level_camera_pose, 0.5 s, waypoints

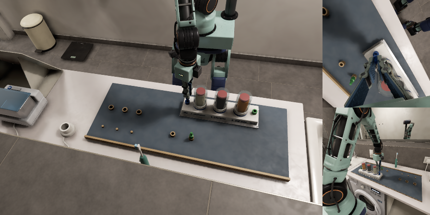R 38 787 632, 0 100 0, 55 1 84, 8. Base. Camera 914, -8 81 58, 100 9 0
R509697408500600500555501584008 B500500500

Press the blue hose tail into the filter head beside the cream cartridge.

R509698408500600500555500584000
